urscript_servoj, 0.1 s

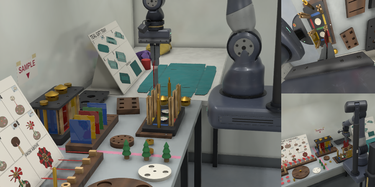R joints 1 12 111 0 57 -90, 373 -3 220, 0 0 -100, 100 -1 0, 2. Torso joints 536. Base. Camera 36 1616 620, 23 -93 -30, -97 -23 -3
servoj([0.0108, 0.2152, 1.9387, -0.0019, 0.9863, -1.5730])
rq_move(251)
set_torso([0.536])
set_base([0.000, 0.000, 0.0000])

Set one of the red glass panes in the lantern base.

servoj([0.0094, 0.2239, 1.9448, -0.0019, 0.9704, -1.5718])
rq_move(254)
set_base([0.000, 0.000, 0.0001])
